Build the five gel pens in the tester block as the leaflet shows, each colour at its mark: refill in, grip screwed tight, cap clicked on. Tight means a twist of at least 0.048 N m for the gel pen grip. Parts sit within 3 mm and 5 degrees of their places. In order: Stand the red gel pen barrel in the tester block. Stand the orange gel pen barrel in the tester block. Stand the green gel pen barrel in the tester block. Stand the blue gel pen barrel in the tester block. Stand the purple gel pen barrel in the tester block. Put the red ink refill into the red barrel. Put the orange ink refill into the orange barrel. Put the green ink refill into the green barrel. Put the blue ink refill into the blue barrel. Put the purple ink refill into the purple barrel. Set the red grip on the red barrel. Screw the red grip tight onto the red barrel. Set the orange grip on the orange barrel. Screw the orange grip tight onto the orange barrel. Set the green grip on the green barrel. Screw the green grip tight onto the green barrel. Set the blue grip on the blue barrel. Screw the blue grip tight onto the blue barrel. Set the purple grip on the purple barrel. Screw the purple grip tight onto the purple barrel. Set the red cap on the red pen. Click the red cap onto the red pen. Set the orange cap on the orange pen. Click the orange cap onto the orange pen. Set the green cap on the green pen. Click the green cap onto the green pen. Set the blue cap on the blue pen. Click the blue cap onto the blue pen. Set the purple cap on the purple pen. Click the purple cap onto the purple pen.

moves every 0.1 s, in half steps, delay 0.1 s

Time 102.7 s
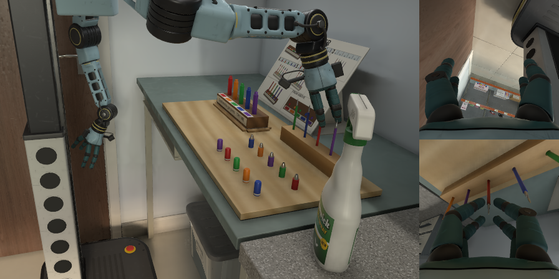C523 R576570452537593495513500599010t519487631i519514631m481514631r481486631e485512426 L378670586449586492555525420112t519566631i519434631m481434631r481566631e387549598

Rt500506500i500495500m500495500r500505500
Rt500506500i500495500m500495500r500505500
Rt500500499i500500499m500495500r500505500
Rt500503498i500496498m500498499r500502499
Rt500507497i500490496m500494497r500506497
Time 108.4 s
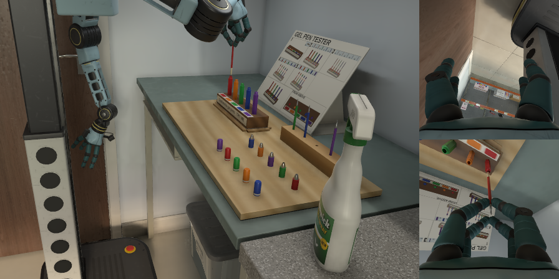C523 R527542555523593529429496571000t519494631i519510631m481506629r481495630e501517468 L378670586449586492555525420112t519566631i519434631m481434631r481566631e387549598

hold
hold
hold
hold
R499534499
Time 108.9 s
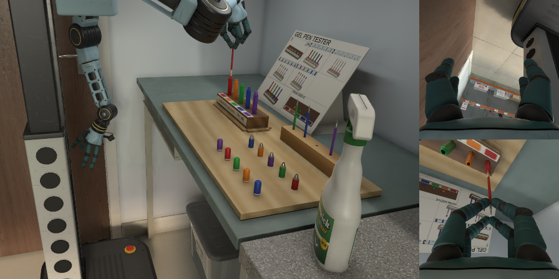C523 R527543555523593529429496571000t519494631i519510631m481506629r481495630e501517468 L378670586449586492555525420112t519566631i519434631m481434631r481566631e387549598

R499568499t500511495i500478489m500484492
R497600497
R496610498
R497596497
R497574497t500509496i500484492m500488494r500512494
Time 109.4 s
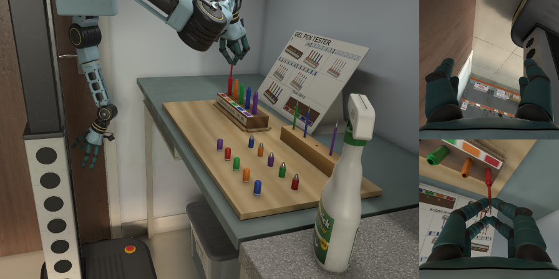C523 R527559555523593529429496571000t519494631i519510631m481506630r481495630e498522466 L378670586449586492555525420112t519566631i519434631m481434631r481566631e387549598

R497544497t500503499i500494498m500496498r500504498
Rt500499500i500501500m500501500r500499500
Rt500497500i500503500m500503500r500497500
Rt500495500i500505500m500505500r500495500
Rt500492499i500506499m500506500r500494500
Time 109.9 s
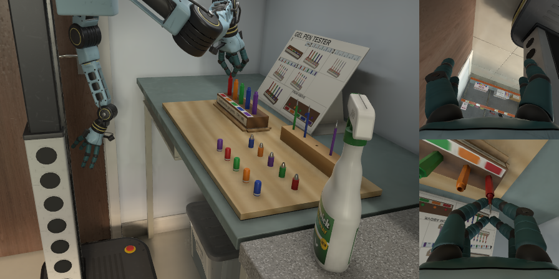C523 R527566555523593529429496571005t519491631i519512631m481508630r481492630e496525466 L378670586449586492555525420112t519566631i519434631m481434631r481566631e387549598

Rt500494500i500503500m500505501r500494501
Rt500497500i500501500m500504501
Ri500499500
Rr500498500
hold
Rm500501500r500499500
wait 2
R499468499t500498500i500502500m500502500r500498500
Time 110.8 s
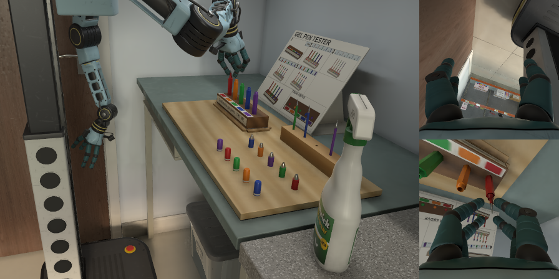C523 R527566555523593529429496571015t519485631i519516631m481515631r481485631e496525465 L378670586449586492555525420112t519566631i519434631m481434631r481566631e387549598

R500440492m500502500
R518434454
R537448410
R556466365
R568478339499502501500
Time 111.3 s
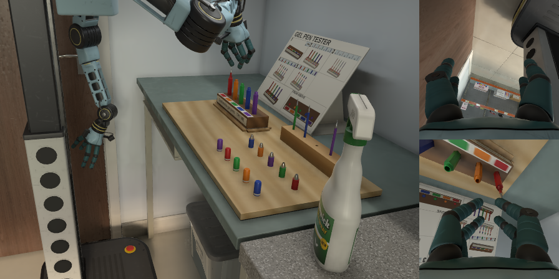C523 R531557547523593529429496571018t519483631i519517631m481517631r481483631e497522461 L377670586449586492555525420112t519566631i519434631m481434631r481566631e387549598

R572486327499508501500
R574492322497518503500
R575494324496530504500
R575496324494540503500
R574498325494546503500
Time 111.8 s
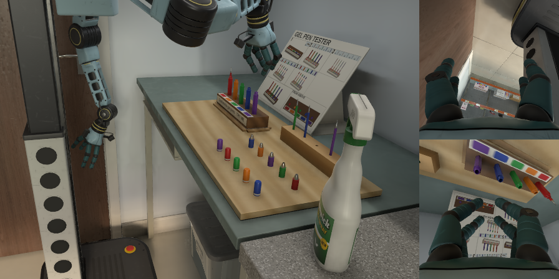C523 R546555512525594525438495578018t519483631i519517631m481517631r481483631e492515437 L378670586449586492555525420112t519566631i519434631m481434631r481566631e387549598

R574498325493550501500
R574500325493550501500
R574500325494552500500
R574504325496552498500
R574504325494552497500
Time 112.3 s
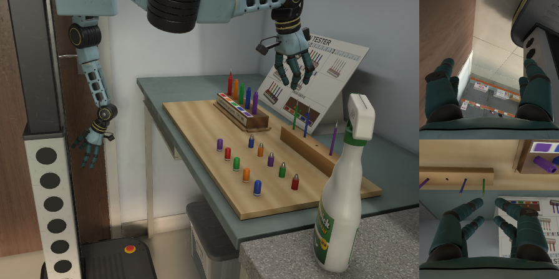C523 R562555476530595513468497595018t519483631i519517631m481517631r481483631e486508424 L378670586449586492555525420112t519566631i519434631m481434631r481566631e387549598

R574506325496550496500
R572508327497550494500
R571512328496550493500
R568516336496550493500
R553528368496540493500
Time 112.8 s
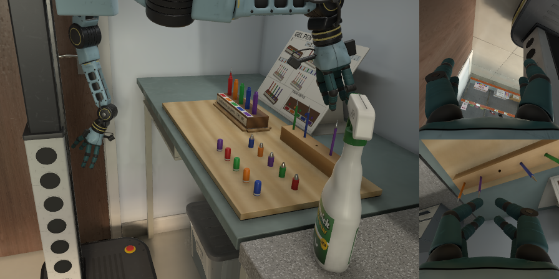C523 R578557441534594500502499600019t519483631i519517631m481517631r481483631e485505422 L378670586449586492555525420112t519566631i519434631m481434631r481566631e387549598

R537534407496530493500
R518528449
R507516478
R500506494497504497500
R499500501499502499500
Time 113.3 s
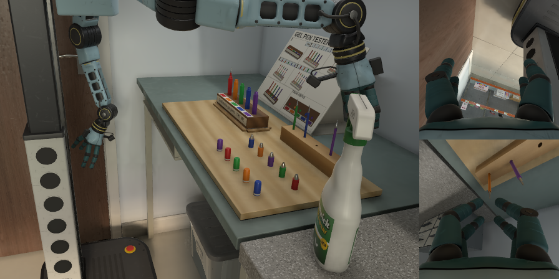C523 R585562425537593493519500598019t519483631i519517631m481517631r481483631e488506426 L378670586449586492555525420112t519566631i519434631m481434631r481566631e387549598

hold
hold
R498514504
R497530506
R497540506
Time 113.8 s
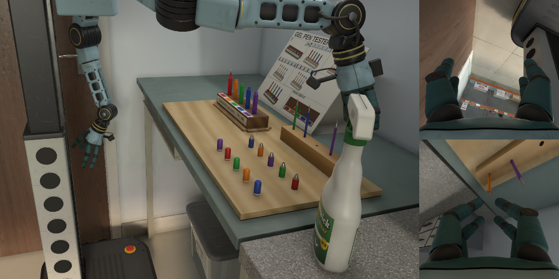C523 R585564425537593493519500598019t519483631i519517631m481517631r481483631e488507426 L378670586449586492555525420112t519566631i519434631m481434631r481566631e387549598

R498538504e502508509
R497526503
hold
hold
Rt500505500i500495500m500495500r500504500
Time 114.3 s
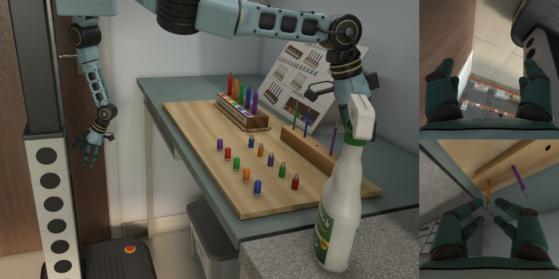C523 R585570425537593493519500598019t519483631i519517631m481517631r481483631e489508428 L378670586449586492555525420112t519566631i519434631m481434631r481566631e387549598

hold
Rt500505500i500495500r500504500
Rt500506500i500495500m500495500r500504500
Rt500505500i500495500m500495500r500504500
Rt500506500i500495500m500495500r500504500
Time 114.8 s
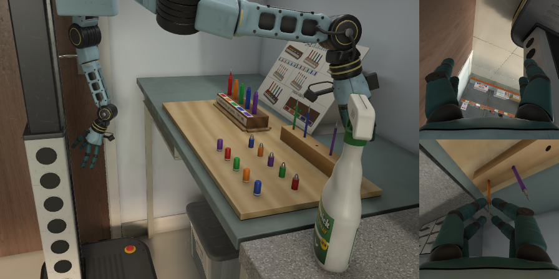C523 R585570425537593493519500598005t519490631i519511631m481511631r481488631e489508428 L378670586449586492555525420112t519566631i519434631m481434631r481566631e387549598

Rt500501500i500499500m500495500r500504500
Rm500496500r500504500
Rm500497500r500504500
Rt500504498i500495498m500498499r500502499
Rt500507497i500490496m500493497r500506497
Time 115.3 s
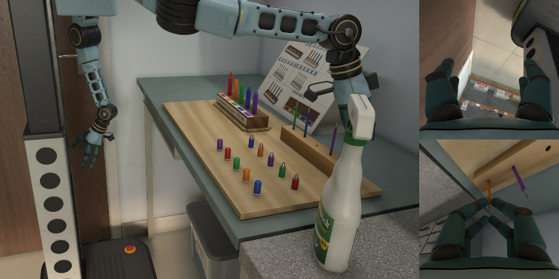C523 R585570425537593493519500598004t519491632i519511632m481506631r481492631e489508428 L378670586449586492555525420112t519566631i519434631m481434631r481566631e387549598

Rt500509496i500488495m500490495r500509495
Rt500508497i500488495
Rr500508496
hold
Rm500492496
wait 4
R496496504
hold
hold
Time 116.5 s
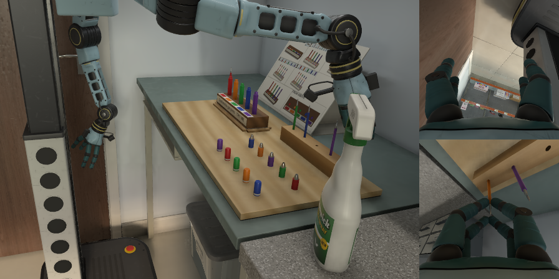C523 R585570425537593493519500598001t519493631i519510631m481505631r481493630e489508428 L378670586449586492555525420112t519566631i519434631m481434631r481566631e387549598

hold
R497478503t500508497i500486494m500490495r500510496
R497456503t500512494i500480490m500484491r500516492
R497432503t500513494i500479489m500483490r500517491
R493418504
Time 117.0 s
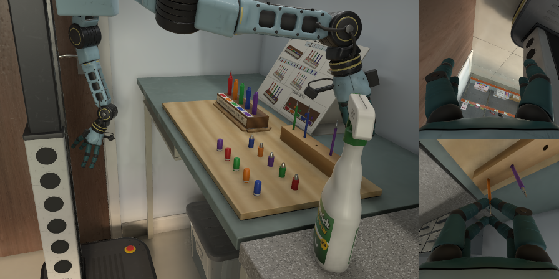C523 R585567426537593493519500598000t519493631i519510631m481505630r481493630e488508427 L378670586449586492555525420112t519566631i519434631m481434631r481566631e387549598

R472404517i500479489
R444398540
R421406577
R408420613501498501500
R408436643501492504500
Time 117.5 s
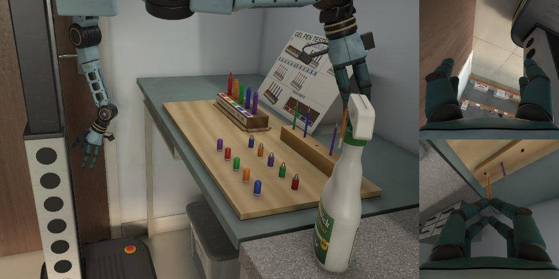C523 R579549431538592492520500598000t519494631i519510631m481504630r481494630e483501419 L378670586449586492555525420112t519566631i519434631m481434631r481566631e387549598

R413450657501482504500
R418462666503470506500
R422470670504462507500e520514519
R423476672504456507500e534522534
R425478673504454507500e543532547
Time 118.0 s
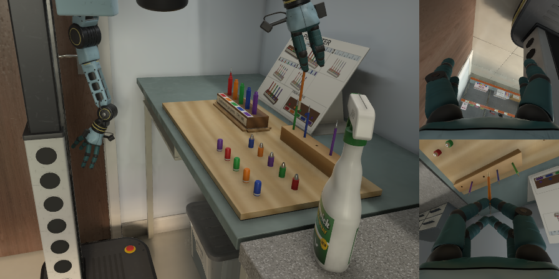C523 R560538465536593499504500600000t519494631i519510631m481504630r481494630e483500418 L378670586449586492555525420112t519566631i519434631m481434631r481566631e387549598

R429482675503454506500e551536559
R430486676504452504500
R432488678504452502500
R432492678506452500500
R433494676504452499500
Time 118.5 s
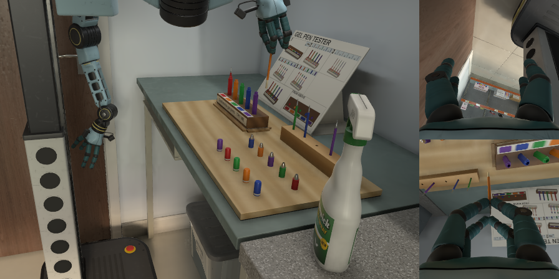C523 R548536497532594510475498597000t519494631i519510631m481504630r481494630e491506429 L378670586449586492555525420112t519566631i519434631m481434631r481566631e387549598

R435498675506454497500
R436504671506454497500
R441512661506456497500
R454522625504466496500
R469530585504476496500
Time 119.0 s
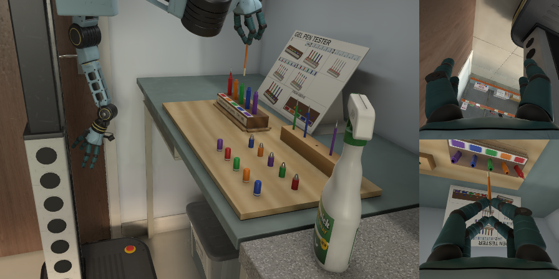C523 R535536532528593522445496584000t519494631i519510631m481504630r481494630e500512451 L378670586449586492555525420112t519566631i519434631m481434631r481566631e387549598

R481524544
hold
R496506504
hold
hold
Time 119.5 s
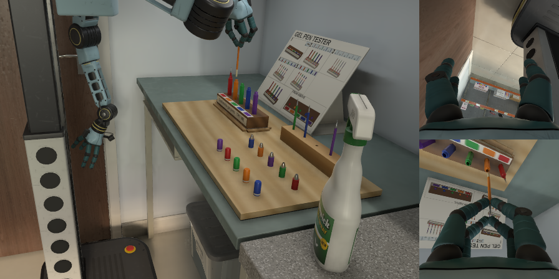C523 R531540543527593527437496577000t519494631i519510631m481504630r481494630e501514458 L377670586449586492555525420112t519566631i519434631m481434631r481566631e387549598

hold
hold
hold
R499500496
hold
R499500496
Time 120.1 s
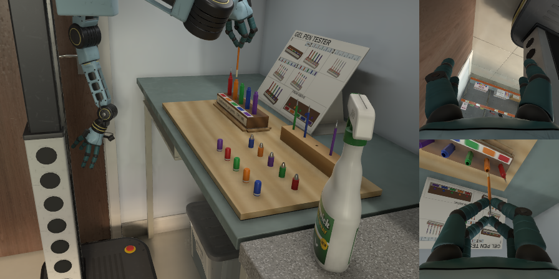C523 R531540543527593527437496577000t519494631i519510631m481504630r481494630e501514458 L378670586449586492555525420112t519566631i519434631m481434631r481566631e387549598

hold
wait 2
R497502500497500500500
R496506498
R496508498
R499508499
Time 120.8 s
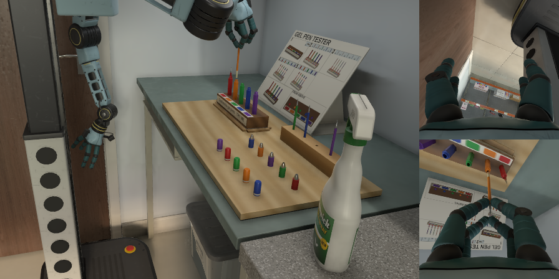C523 R531541543527593526437497577000t519494631i519510631m481504630r481494630e501514458 L378670586449586492555525420112t519566631i519434631m481434631r481566631e387549598

R499510499
R499512499
hold
hold
hold
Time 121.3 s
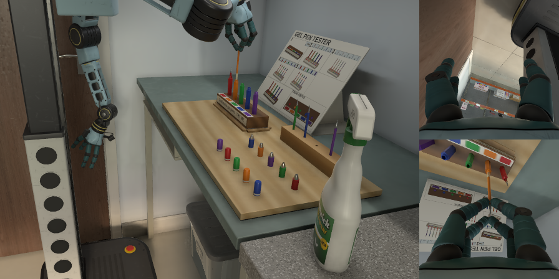C523 R531543543527593526437497577000t519494631i519510631m481504630r481494630e501515458 L378670586449586492555525420112t519566631i519434631m481434631r481566631e387549598

hold
R499532499
R499568499
R499600499
R496610498
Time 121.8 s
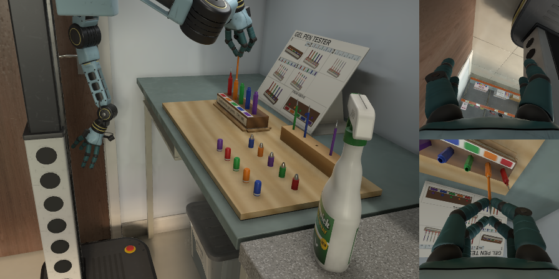C523 R531550543527593525437497577000t519494631i519510631m481504630r481494630e500517457 L378670586449586492555525420112t519566631i519434631m481434631r481566631e387549598

R496596498
R496574498t500509496i500483492m500487493r500513493
R497544497t500503499i500494498m500496498r500504498
Rt500499500i500501500m500501500r500499500
Rt500497500i500503500m500503500r500497500
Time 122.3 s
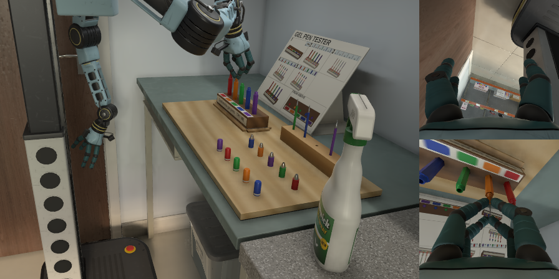C523 R531566543527593526437497577001t519493631i519510632m481505630r481493630e496523456 L378670586449586492555525420112t519566631i519434631m481434631r481566631e387549598

Rt500495500i500505500m500505500r500495500
Rt500492499i500506499m500508500r500494500
Rt500494500i500503500
Rt500497500
Ri500499500
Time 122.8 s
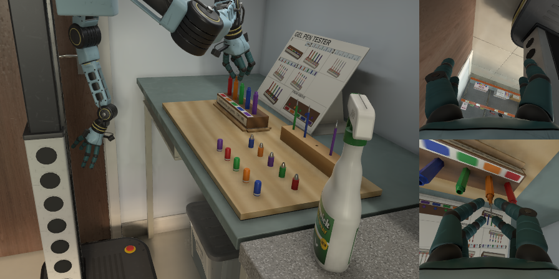C523 R531566543527593526437497577015t519485631i519516631m481513631r481486631e495523455 L378670586449586492555525420112t519566631i519434631m481434631r481566631e387549598

hold
Rm500501500
hold
Rr500499501
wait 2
R497468500t500498500i500502500m500502501r500498500
R502440493
R519430461t500499500m500502500
R541444423
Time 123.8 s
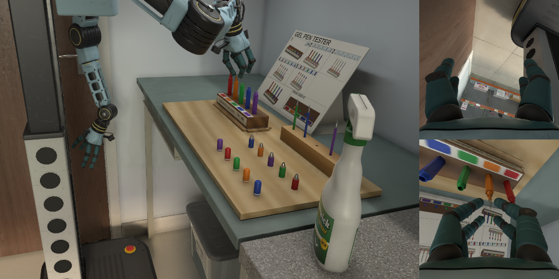C523 R531562543527593526437497577017t519483631i519516631m481516631r481484631e496522455 L378670586449586492555525420112t519566631i519434631m481434631r481566631e387549598

R563462381499510501500
R578478357499520501500
R584490343496536501500
R585498340496546501500
R585502340494554500500
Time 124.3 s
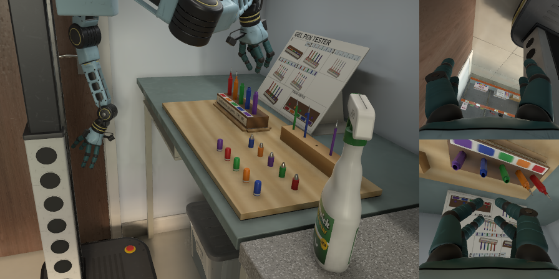C523 R544555521529593523444497583018t519483631i519517631m481517631r481483631e494515440 L378670586449586492555525420112t519566631i519434631m481434631r481566631e387549598

R586506341496558498500
R584514343497558497500
R581520351497554494500
R563532381497544494500
R541538417496532496500
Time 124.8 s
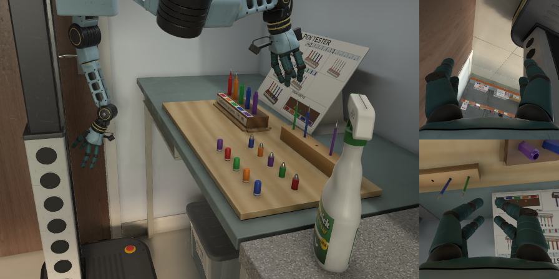C523 R562557489535593509479499598018t519483631i519517631m481517631r481483631e489510429 L378670586449586492555525420112t519566631i519434631m481434631r481566631e387549598

R521532457497518497500
hold
hold
hold
hold
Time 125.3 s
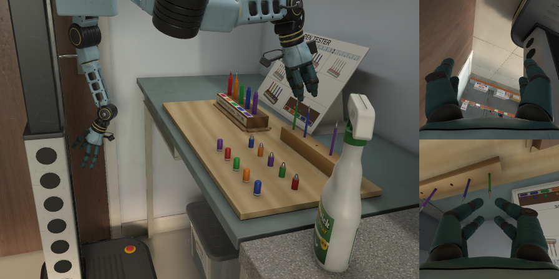C523 R567562478537593503493500600018t519483631i519517631m481517631r481483631e488510428 L378670586449586492555525420112t519566631i519434631m481434631r481566631e387549598

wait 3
R497498503
hold
R497498503
hold
hold
R497514503
R497530503
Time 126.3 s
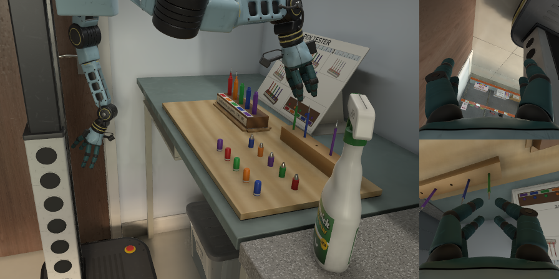C523 R567562478537593502493500600018t519483631i519517631m481517631r481483631e488511428 L378670586449586492555525420112t519566631i519434631m481434631r481566631e387549598

R497540503
R499538501
R497528500
hold
hold
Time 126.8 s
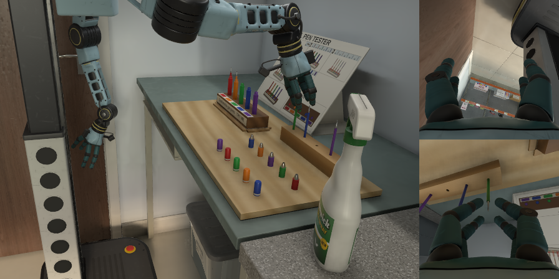C523 R567569478537593502493500600018t519483631i519517631m481517631r481483631e488513429 L378670586449586492555525420112t519566631i519434631m481434631r481566631e387549598

Rt500505500i500494500m500496500r500505500
hold
Rt500505500i500494500m500496500r500505500
Rt500505500i500494500m500496500r500505500
Rt500505500i500494500m500496500r500505500
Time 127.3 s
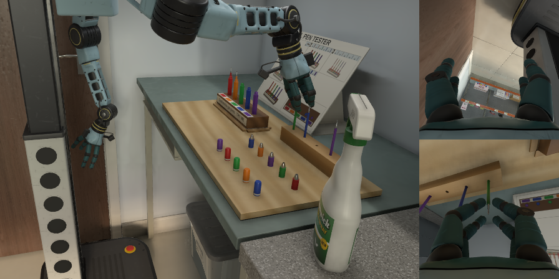C523 R567570478537593502493500600007t519488631i519512632m481513631r481488631e487513429 L378670586449586492555525420112t519566631i519434631m481434631r481566631e387549598

Rt500505500i500494500m500496501r500505500
Rt500500499i500499499m500496500r500506500
Rt500499499m500495500
Rt500502499i500495498m500498499r500501499
Rt500507498i500490497m500495497r500505497
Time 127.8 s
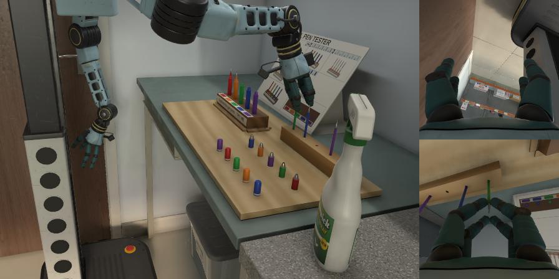C523 R567570478537593502493500600004t519490631i519510632m481508631r481494632e487513429 L378670586449586492555525420112t519566631i519434631m481434631r481566631e387549598

Rt500510497i500487495m500491495r500509495
hold
Rt500508497
Ri500487494
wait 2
R499478501t500511495i500482491m500487494r500513493
R499458501t500513494i500478489m500483492r500517491
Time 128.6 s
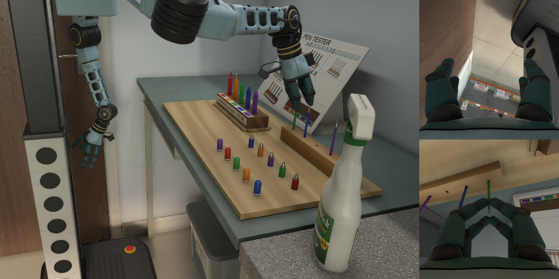C523 R567569478537593502493500600000t519492631i519508632m481507630r481495630e487513429 L378670586449586492555525420112t519566631i519434631m481434631r481566631e387549598

R499432501t500514493m500483491
R494420505r500517491e508470490
R482416527500492500500
R463420558501482501500
R443426589501472501500
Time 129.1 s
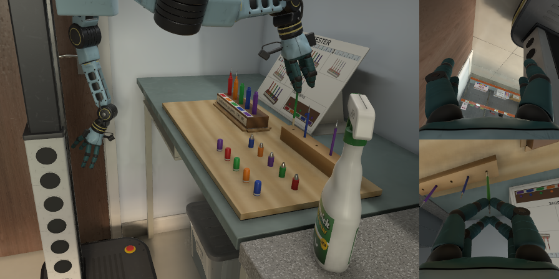C523 R566556481538593503491500600000t519492631i519508632m481506630r481495630e488509428 L378670586449586492555525420112t519566631i519434631m481434631r481566631e387549598

R429432615500466503500
R420440629500464503500
R414444637501462501500
R412450639501462501500
R412454639503462500500
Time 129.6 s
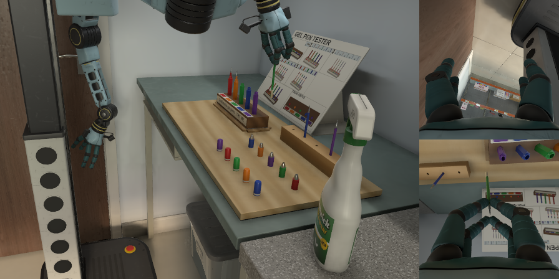C523 R552543504535593512469500595000t519492631i519508632m481506630r481495630e493509433 L378670586449586492555525420112t519566631i519434631m481434631r481566631e387549598

R415462636503462500500
R421474625503466500500
R440496595503474500500
R460514560501482499500
R477518529
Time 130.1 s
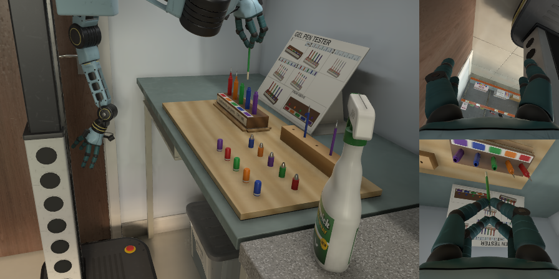C523 R537538529531593520448499585000t519492631i519508632m481506630r481495630e499511447 L378670586449586492555525420112t519566631i519434631m481434631r481566631e387549598

hold
R494504503
hold
hold
R499504499507500502500
R497506497512500505500
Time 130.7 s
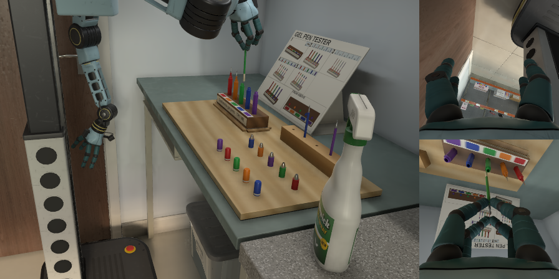C523 R535540531531593522445499584000t519492631i519508632m481506630r481495630e499513449 L378670586449586492555525420112t519566631i519434631m481434631r481566631e387549598

R496506496
hold
hold
Rt500512495i500478488
hold
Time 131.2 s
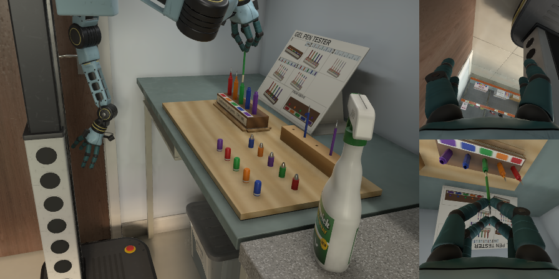C523 R535541531529592527445493584000t519492631i519508632m481506630r481495630e498514447 L378670586449586492555525420112t519566631i519434631m481434631r481566631e387549598

hold
hold
R499500499
R499500496
hold
hold
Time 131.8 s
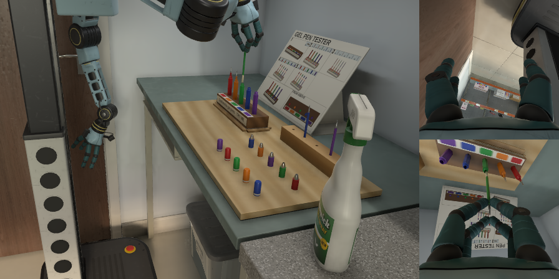C523 R535542531529592527445493584000t519492631i519508632m481506630r481495630e498514446 L378670586449586492555525420112t519566631i519434631m481434631r481566631e387549598

R497500500
R497500500
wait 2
R499498499499500501500
R499498499497500500500
R497500500
R497504500
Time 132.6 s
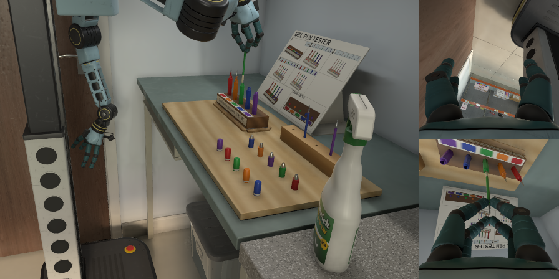C523 R535542531529592526446493584000t519492631i519508632m481506630r481495630e498514447 L378670586449586492555525420112t519566631i519434631m481434631r481566631e387549598

R497508500
R499510499
R499508499
hold
R497502500
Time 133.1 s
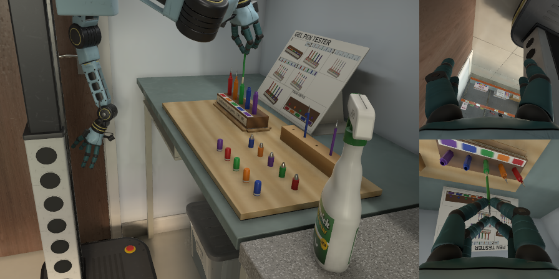C523 R535543531529592525445494584000t519492631i519508632m481506630r481495630e498514447 L378670586449586492555525420112t519566631i519434631m481434631r481566631e387549598

hold
hold
hold
R497532500
R497566500
R499600499
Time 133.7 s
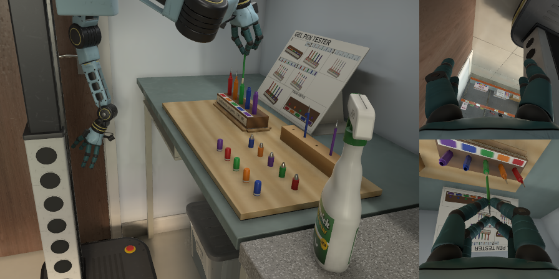C523 R535544531529592525445494584000t519492631i519508632m481506630r481495630e497515447 L378670586449586492555525420112t519566631i519434631m481434631r481566631e387549598

R499610499500500500500
R497596497
R496574498t500510496i500483492m500487494r500513494
R496544498t500503499i500494498m500496498r500504498
Rt500499500i500501500m500501500r500499500
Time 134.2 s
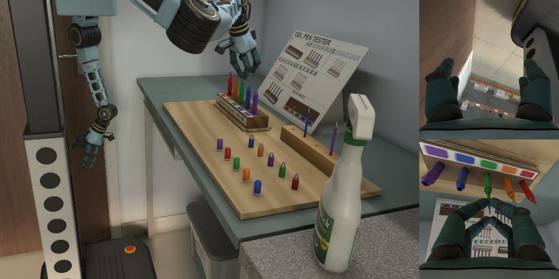C523 R535564531529592525445494584000t519492631i519508632m481506630r481495630e493520445 L378670586449586492555525420112t519566631i519434631m481434631r481566631e387549598

Rt500497500i500503500m500503500r500497500
Rt500495500i500505500m500505500r500495500
R499500499t500493500i500507499m500506500r500493500
Rt500496500i500505499
Ri500502499m500504501r500495501
